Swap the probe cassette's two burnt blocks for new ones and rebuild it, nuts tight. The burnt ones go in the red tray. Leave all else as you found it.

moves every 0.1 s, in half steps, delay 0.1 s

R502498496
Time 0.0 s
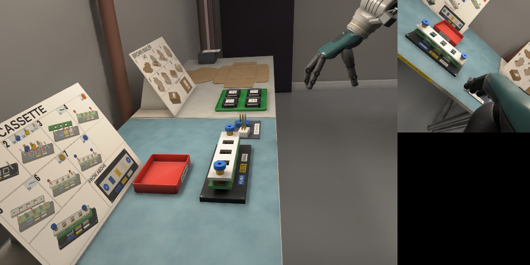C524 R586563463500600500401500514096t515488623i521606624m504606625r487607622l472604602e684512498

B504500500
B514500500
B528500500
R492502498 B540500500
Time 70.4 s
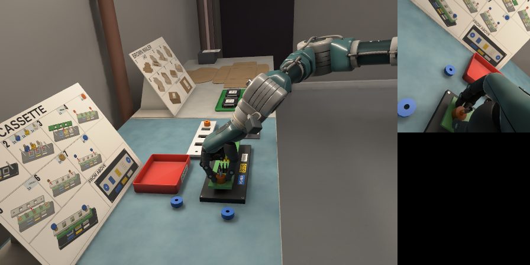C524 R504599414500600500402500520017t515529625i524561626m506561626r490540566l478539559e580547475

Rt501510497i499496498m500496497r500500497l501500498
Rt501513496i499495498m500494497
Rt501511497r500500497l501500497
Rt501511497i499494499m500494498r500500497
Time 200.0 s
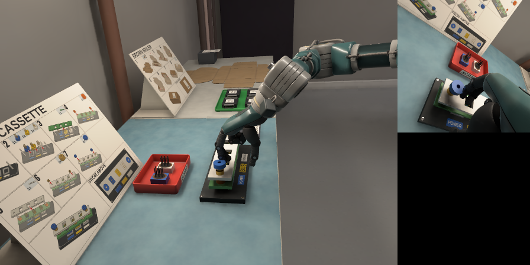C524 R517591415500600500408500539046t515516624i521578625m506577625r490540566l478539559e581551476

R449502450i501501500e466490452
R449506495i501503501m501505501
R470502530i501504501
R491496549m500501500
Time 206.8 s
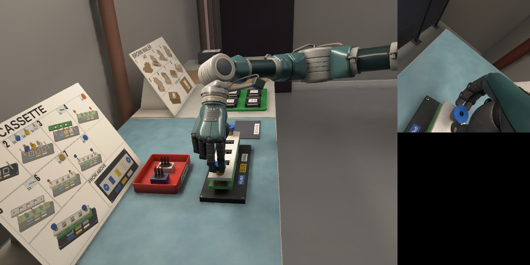C524 R504591414500600499475499403024t515524625i524563626m506563626r490540566l478539559e580553474

R501498498500502500500t502524493i498491497m500491496
R502498496500524500500i498490497m500490496r500500497l501500497e509494513
R502498496502552501500t501522493r500500497
R501498498502568501500l500500498
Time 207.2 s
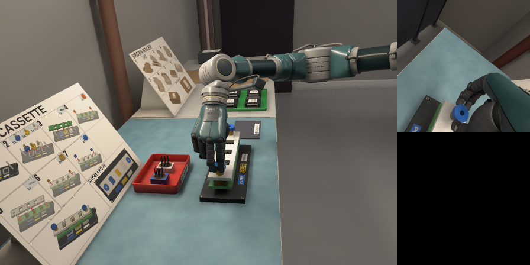C524 R504591414500600500469500405021t515526624i523563625m506563625r491540562l479539556e581553475

R501498498500572500500t503516496i499494498m499492497r499500497l500500498
R500498500500572500500m499492497l500500498
R500500500500574500500r500501497l500501498e509482513
R500500500500574500500t505517496r500501498l500501498
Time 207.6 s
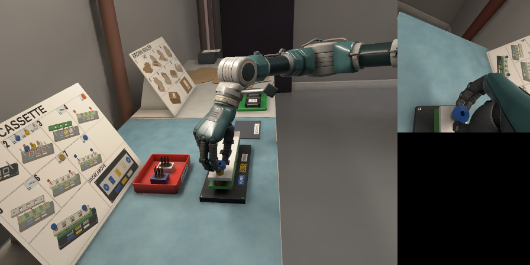C524 R504591414500600500428500431021t513527624i524562625m506564625r490540559l479540553e586551481

R500498500500572500500t506519495i499493498m500490496
R500498500502572501500t506521494i499492498m499489496r500501499l500501499
R500498500502574501500t506522493m499488495
R500498500500574500500t507522493r500501499l500501499
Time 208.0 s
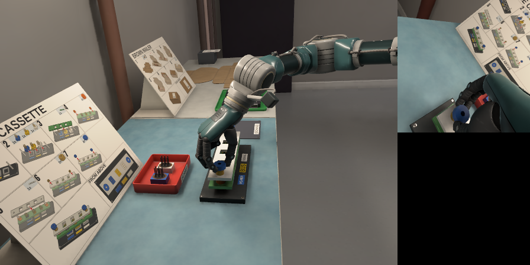C524 R504591414500600500403500475021t513527624i524561625m507564625r490541557l478541552e585548480

R500498500500574500500r499501499e470498465
R502498501502574501500
R502498501502572501500t510521494r500501500
R502498501501556498500
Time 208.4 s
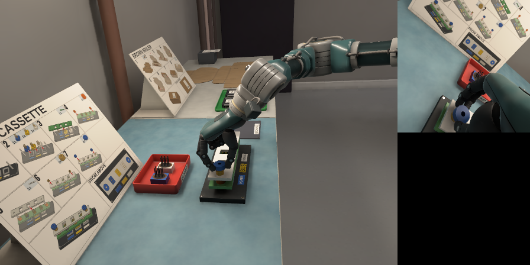C524 R504591414500600500404500526020t511528624i524560625m507565626r490542556l478542551e579548474

R502498501501538498500t513521493m499487494
R504498502501528498500
R503498499500492500500
Rt514521493i497493497
